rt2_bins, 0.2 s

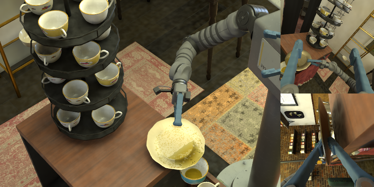R 526 -6 43, 52 85 -11, 7 -18 -98, 2. L 310 170 463, 75 -63 -19, -55 -77 32, 124. Camera 1054 970 1480, -24 -62 -75, -90 43 -6

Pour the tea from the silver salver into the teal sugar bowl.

0 128 128 128 128 128 128 255 128 128 128 128 128 128 0
